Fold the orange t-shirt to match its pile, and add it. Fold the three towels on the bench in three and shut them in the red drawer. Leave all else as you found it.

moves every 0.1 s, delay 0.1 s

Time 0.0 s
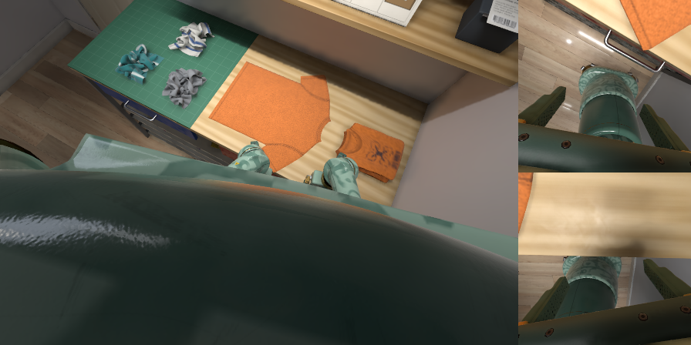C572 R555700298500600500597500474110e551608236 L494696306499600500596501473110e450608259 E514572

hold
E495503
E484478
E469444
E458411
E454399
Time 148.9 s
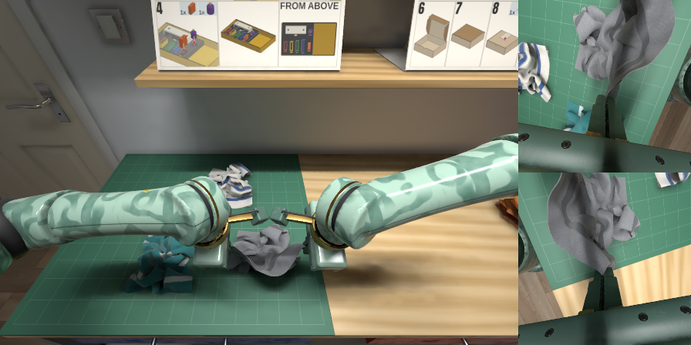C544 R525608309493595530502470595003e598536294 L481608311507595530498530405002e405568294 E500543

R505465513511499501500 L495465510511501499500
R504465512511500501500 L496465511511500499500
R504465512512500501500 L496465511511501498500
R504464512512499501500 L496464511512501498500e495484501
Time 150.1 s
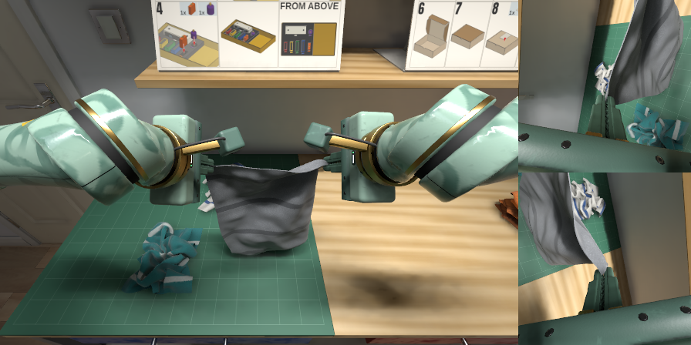C544 R530561325486568572501427568003e609516281 L476562326516568571498573431002e398544296 E500543

R501471509509499501500 L499471509510501499500e499494500
R501478506507499501500 L499478507507501499500e501497500
R501484504505500501500 L500484505505500499500e499497500
R501492502503500501500 L500491502e500498500
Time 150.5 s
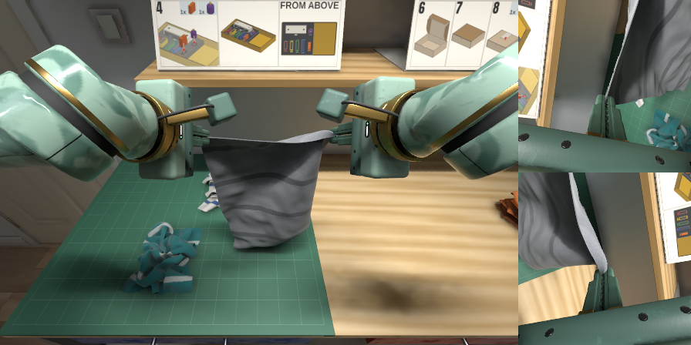C544 R531550328484558580501419559003e612513278 L475550329519559579499580440002e397541296 E500543

L500497500502500500500
hold
hold
hold
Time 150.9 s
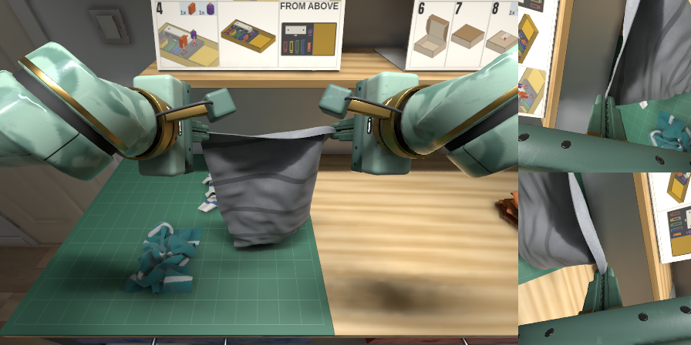C544 R531549328484557581501418558003e612513277 L475549330519557580499582442002e398542296 E500543

hold
hold
hold
hold
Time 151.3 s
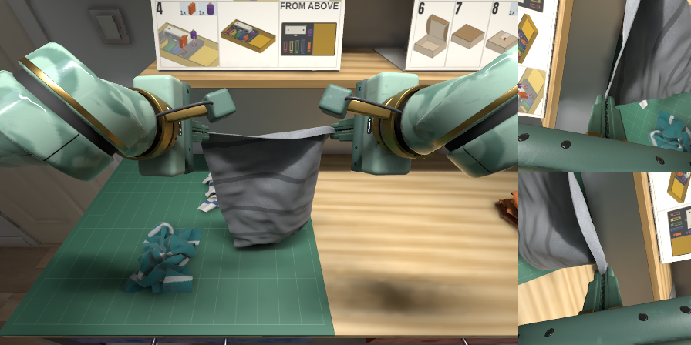C544 R531549328484557581501418558003e612513277 L475549330519557580499582442002e398541296 E500543

hold
B500497500
B499491500
B499484500
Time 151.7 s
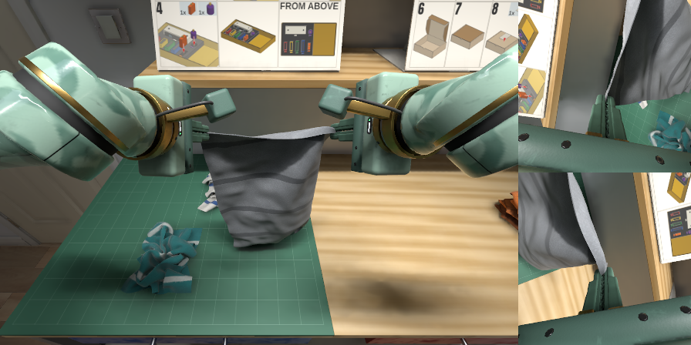C544 R531549328484557581501418558003e612513277 L476549330519557580499582442002e398541296 E500543

R502499499 B498478500
B498473500
B498468500
B497462500
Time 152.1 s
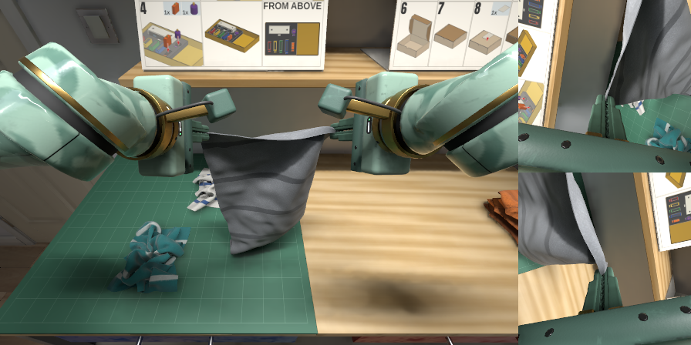C543 R531549328484557581501418558003e610513277 L476549330519557580499582442002e396542296 E500543

B496457500
B496453500
B496450499
B496447499
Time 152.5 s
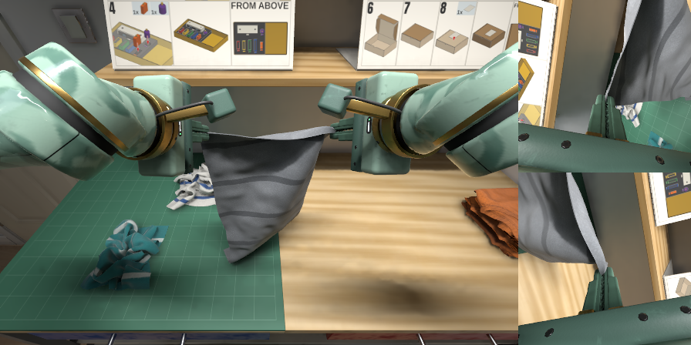C543 R531549328484557581501418558003e609513278 L475549330519557580499582442002e395542296 E500543

B496445500
B496443500
B495442500
B495442500
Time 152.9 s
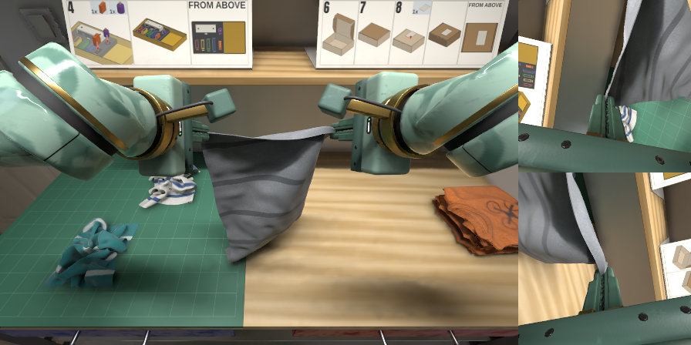C544 R531549328484557581501418558003e609513278 L475549330519557580499582442002e394542296 E500543

B495442499
B496442499
B496445500
B496447500
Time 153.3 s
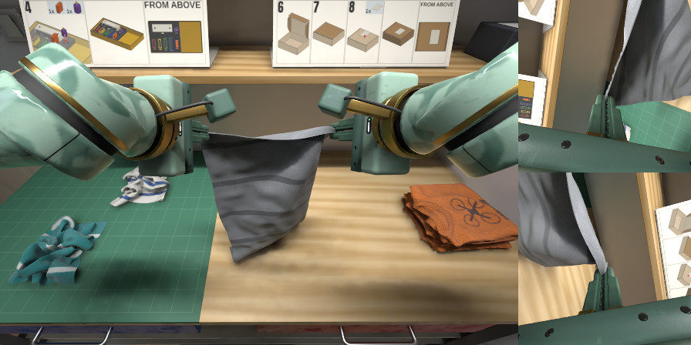C543 R531549328483557581501418558003e609513277 L475549330519557580499582442002e394542296 E500543

B496451500
B496454500
B497458499
B497462500
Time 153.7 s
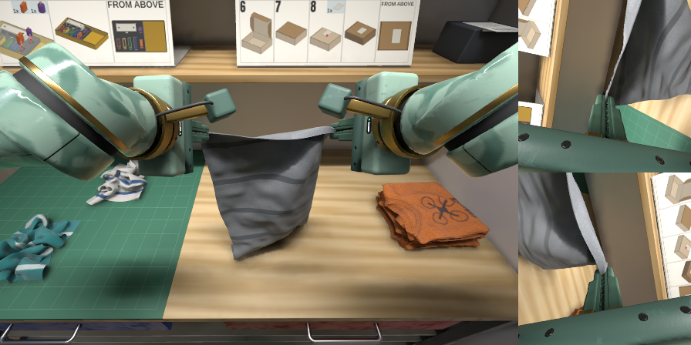C544 R531549328484557581501418558003e610513277 L475549330519557580499582442002e395541296 E500543

B497468500
B498474500
B499479500
B499485500
